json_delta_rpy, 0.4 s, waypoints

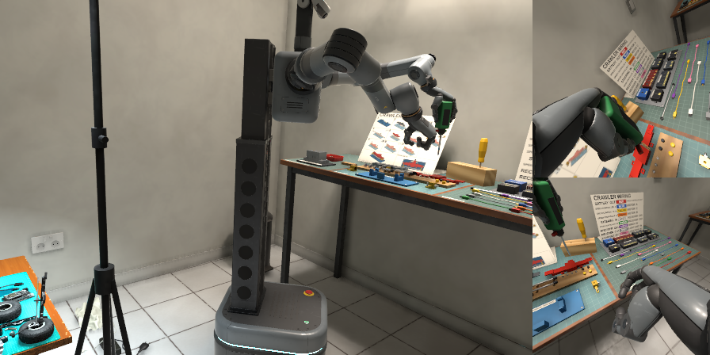R 476 -111 978, -13 53 -84, 99 -1 -16, 6, tips 17 30 108, 25 63 109, 6 43 75, -13 40 67. L 631 151 1069, 7 -3 -100, -98 -19 -7, 35, tips 18 -18 123, 26 -70 124, 6 -69 124, -16 -87 121. Base. Camera 144 -1550 1135, -13 97 -21, 99 14 5

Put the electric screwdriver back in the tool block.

{"right": {"position": {"x": 0.5, "y": -0.9, "z": -0.5}, "thumb": {"thumb_x": -0.1, "thumb_y": 0.1, "thumb_z": 0.0}, "index": {"index_x": 0.3, "index_y": 0.2, "index_z": 0.0}, "middle": {"middle_x": 0.0, "middle_y": 0.0, "middle_z": 0.1}, "ring": {"ring_x": 0.0, "ring_y": 0.0, "ring_z": -0.1}}, "left": {"position": {"x": 19.6, "y": 17.4, "z": -1.8}, "rotation": {"roll": 0.0, "pitch": 0.0, "yaw": 1.5}, "grip": 0.21, "thumb": {"thumb_x": 3.7, "thumb_y": -37.4, "thumb_z": -12.1}, "index": {"index_x": -1.9, "index_y": 23.7, "index_z": -8.2}, "middle": {"middle_x": 0.0, "middle_y": 14.1, "middle_z": -5.2}, "ring": {"ring_x": 0.0, "ring_y": 0.2, "ring_z": 0.0}}}
